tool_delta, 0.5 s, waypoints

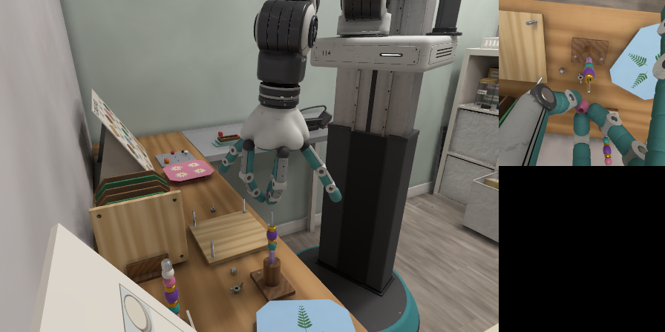R 27 248 478, -9 100 2, -41 -2 -91, 12, tips 0 -14 146, 104 -34 137, 8 11 147, -8 11 146, -104 -34 136. Camera 444, -1 38 92, 100 2 0

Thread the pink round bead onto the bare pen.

R507503511500500500488t500502499i500500500m500500499r502498499l500500500
